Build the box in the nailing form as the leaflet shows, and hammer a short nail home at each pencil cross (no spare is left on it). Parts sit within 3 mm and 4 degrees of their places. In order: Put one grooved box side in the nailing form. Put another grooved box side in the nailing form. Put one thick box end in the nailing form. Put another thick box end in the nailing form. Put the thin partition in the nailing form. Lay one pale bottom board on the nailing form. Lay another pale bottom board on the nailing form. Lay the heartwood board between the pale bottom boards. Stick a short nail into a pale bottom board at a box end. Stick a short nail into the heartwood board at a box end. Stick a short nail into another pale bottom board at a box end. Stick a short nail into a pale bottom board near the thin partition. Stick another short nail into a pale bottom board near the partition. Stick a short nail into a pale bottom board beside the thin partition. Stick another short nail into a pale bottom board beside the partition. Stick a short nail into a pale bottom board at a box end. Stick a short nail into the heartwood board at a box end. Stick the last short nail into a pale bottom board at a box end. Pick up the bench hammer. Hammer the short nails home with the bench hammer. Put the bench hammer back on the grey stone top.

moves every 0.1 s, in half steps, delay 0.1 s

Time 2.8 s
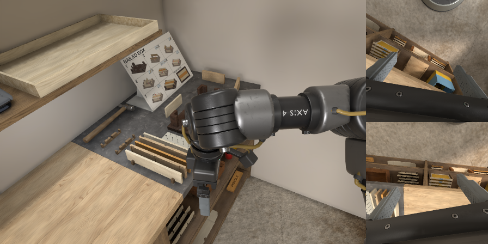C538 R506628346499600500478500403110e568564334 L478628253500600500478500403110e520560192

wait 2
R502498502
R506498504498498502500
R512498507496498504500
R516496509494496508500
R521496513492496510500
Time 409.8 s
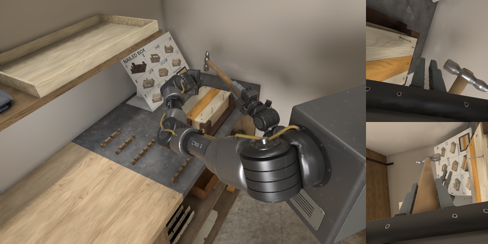C538 R542641491455476586489597521032e632673434 L509655527531544584515410541010e485635407

R485660525457500478500e503520474
R506464496512500505500e500496506
R521344471543500520500e499482526
R519328471549500526500e491478528
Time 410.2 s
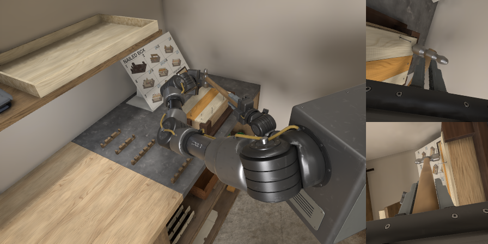C538 R541659494454495589498600505032e633675432 L509655527531544584515410541010e485635407

R496514500500500502500e498502498
R477696531447500472500e501520472
R485656525457500478500
R506468496510500506500
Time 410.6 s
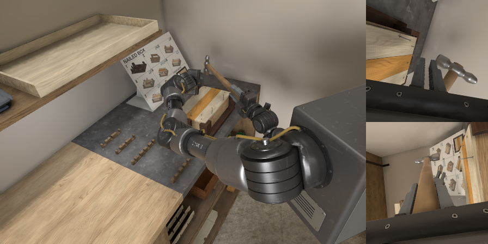C538 R540656493454492588497600507032e632675432 L509654526531544584515410541010e485635407

R521342473543500522500
R521300467557500531500e492472534
R515366475541500522500e493478528
R505438488521500511500
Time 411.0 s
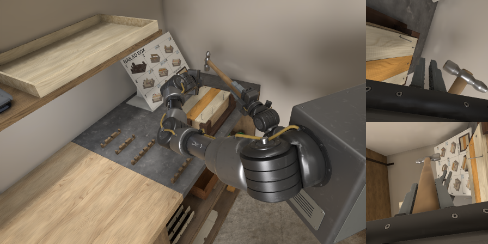C538 R543640491455475586489597522032e632673435 L509655527531544584515410541010e485635407

hold
hold
R502494498
R500502502504500500500
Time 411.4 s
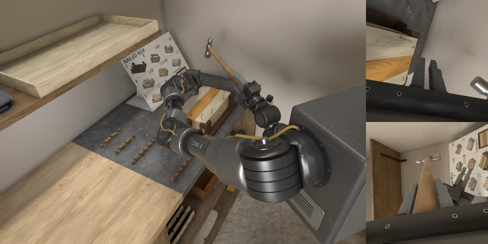C538 R543633490456468584485595528032e632672436 L509655527531544584515410541010e485635407

R494516510500500498500
R483602527475498485500
R470738545436498467500e507526468
R478736537437500469500e507524470
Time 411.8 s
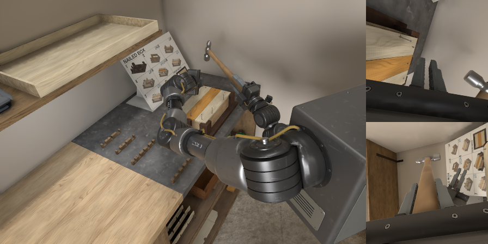C538 R542639492455475586489597522032e632672436 L509655527531544584515410541010e485635407

R500560508488502495500
R515400479527502511500
R519320469543500520500
R507412486521500511500e495486516
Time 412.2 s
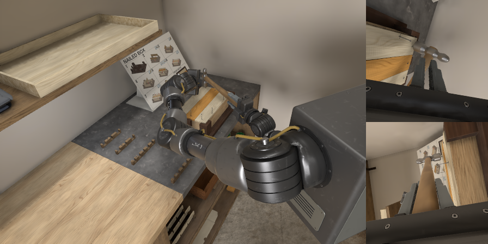C538 R540658495453492588497600508032e633675433 L509655527531544584515410541010e485635407

R487630519463500482500e501508486
R483702529445500470500
R498560510484502493500
R513398483527500511500
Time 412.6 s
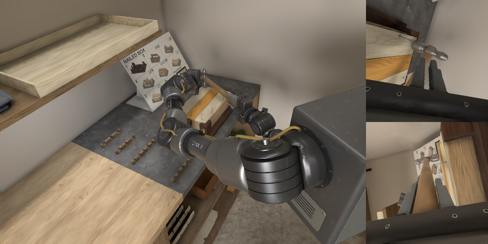C538 R539664496453499588499600501034e633675432 L509654526531544584515410541010e485635407

R517320473543500522500e496476534
R507408488521500511500e497486520
R487626519461500482500e501510486
R483702529443500471500e507522472
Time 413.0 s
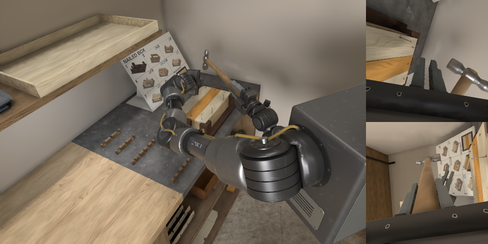C538 R541643493454478586490598520032e632672436 L509655527531544584515410541010e485635407

R498564508486500493500e506508492
R513398483527500511500e503488518
R519320473543500520500e495476532
R507408488521500511500e495486516
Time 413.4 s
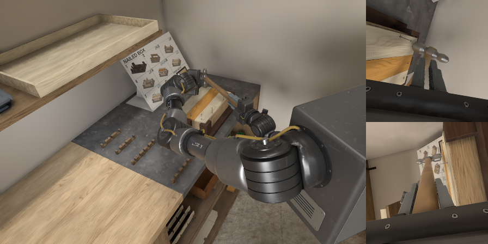C538 R540658494453491588497600508032e633674433 L509655527531544584515410541010e485635407

R487628519463500482500e501512482
R483700529445500472500e505522472
R500560510486502493500e504508492
R513398481527500511500e501490518
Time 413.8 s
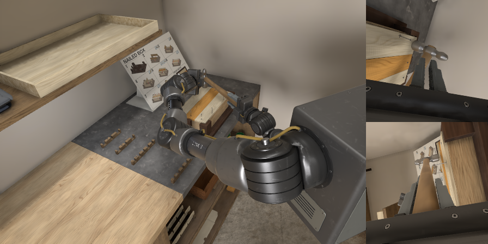C538 R539664496453499588499600501034e633674433 L509654526531544584515410541010e485635407

R517316471543500522500e495474532
R507406488521500511500e495484516
R487626519461500482500e501512484
R483702529443500471500e507524472
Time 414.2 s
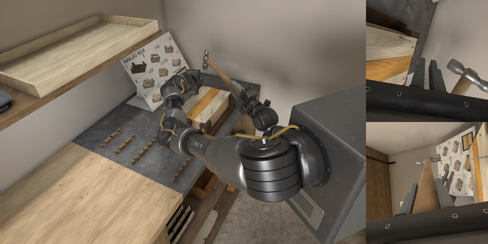C538 R541643493454478586490597520032e632672436 L509655527531544584515410541010e485635407

R498560510486500493500e504508492
R513396483527500511500e501488516
R519316471545500522500e493474532
R507408488521500511500e495486518
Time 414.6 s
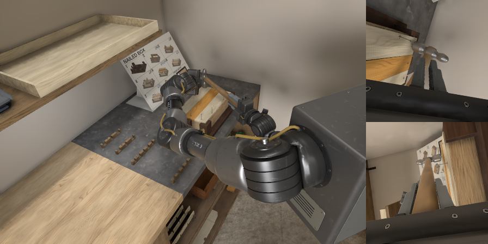C538 R540658495453491588497600508032e634674434 L509655527531544584515410541010e485635407

R487624519463500482500e501512484
R483700529445500472500e505522472
R500558508488502495500e504506492
R513398483529500513500
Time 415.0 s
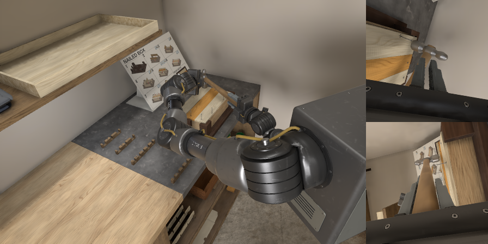C538 R539664496453499588499600501034e633674433 L509654526531544584515410541010e485635407

R519316473543500522500
R515326473543500522500
R511396479527500515500
hold
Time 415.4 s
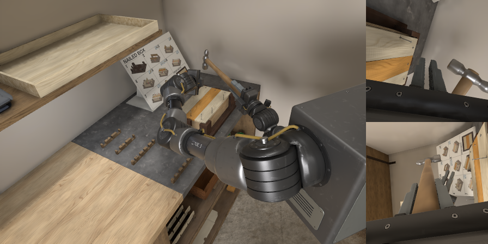C538 R542644493454478586490597520032e633671437 L509655527531544584515410541010e485635407

hold
hold
R500492500508502506500
R496516504500504502500
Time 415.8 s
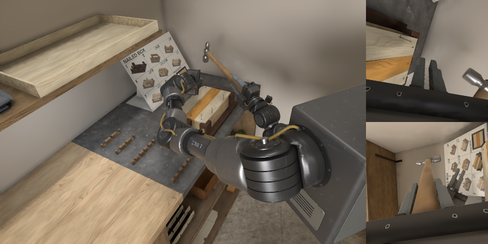C538 R543637491455472585487596525032e632671437 L509655527531544584515410541010e485635407

R481642525463504482500e493518474
R470754541432502465500e498526462
R485662523459500478500e503518478
R508462494516500507500e502496504
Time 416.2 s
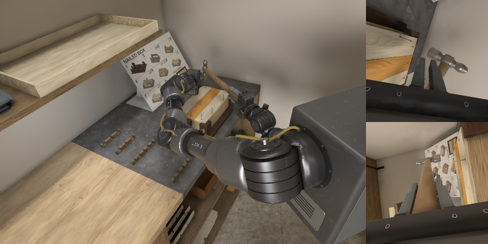C538 R539660495455498589499600502032e631674433 L509655526531544584515410541010e485635407

R523344471539500518500e501482526
R523332469539502522500e495478528
R498514500492500498500e498500498
R477696529445500472500e499520472
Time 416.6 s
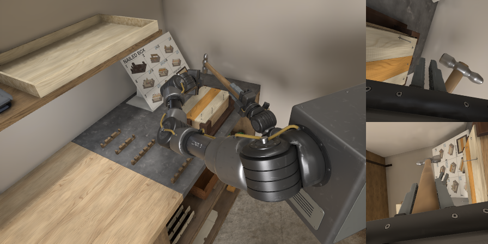C538 R541644493456478587490597520032e631672436 L509655527531544584515410541010e485635407

R485658525459500478500
R506462496512500505500
R521344471537500518500
R521328467541500522500
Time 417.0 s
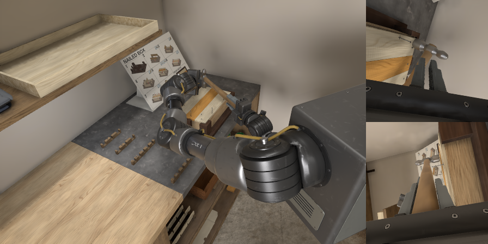C538 R539662496455493589497600506032e631674433 L509655527531544584515410541010e485635407

R502496496498500500500e499510482
R479686529447500472500e498528456
R481688529449500472500
R502506500502500500500
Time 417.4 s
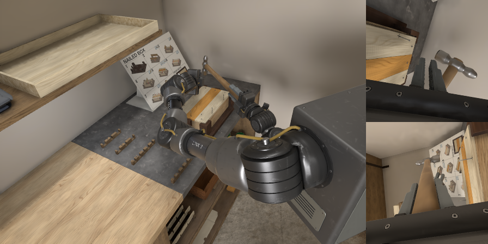C538 R539658495455493589497600506032e631675431 L509654526531544584515410541010e485635407

R519368475535500516500
R522312465545500524500e500478534
R506448490510500506500e499492512
R479666525453500474500e499514478
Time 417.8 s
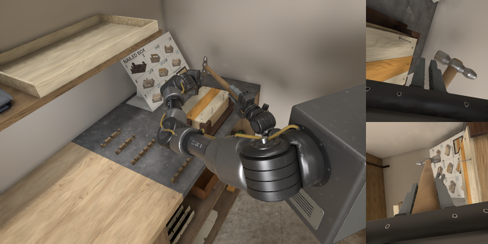C538 R540651494456483588492599515032e631674433 L509655527531544584515410541010e485635407

R481696531e503520470
R500526504494500498500e504504498
R517374477531500517500e505488522
R521314469545500524500e498478534
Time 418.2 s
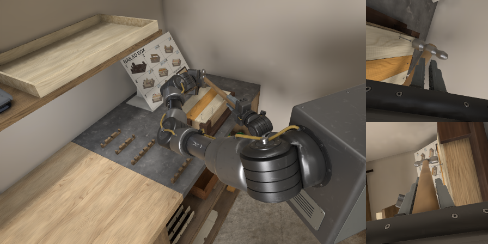C538 R539663496455494589498600505032e631675430 L509655527531544584515410541010e485635407

R506448492512500505500e498492510
R481664525453500476500e499514476
R481692529
R500526504494500496500
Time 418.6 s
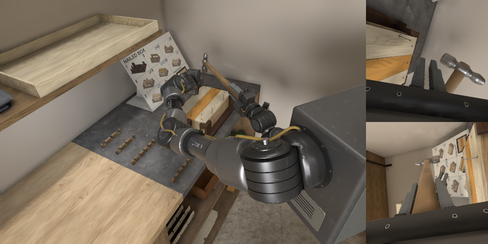C538 R540647493456481588492598517032e631674432 L509654526531544584515410541010e485635407

R517372477531500515500
R523312469547500524500e498476534
R506446490519500511500e498492510
R481666527457500478500e499514478
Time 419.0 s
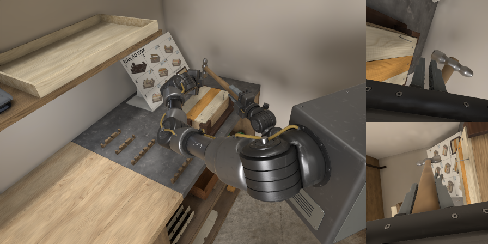C538 R541646493456481588491598517032e631673433 L509655527531544584515410541010e485635407

R479696531
R500528504494500496500
R517372477531500515500
R523306469547500526500e496474536
